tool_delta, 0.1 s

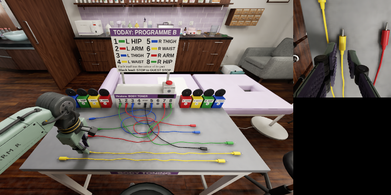R -266 461 229, -3 100 0, 6 1 100, 18. Base. Head 0 39. Camera 512, 0 63 78, 100 0 0

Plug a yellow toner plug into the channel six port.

R499500524499500503500 B500500500
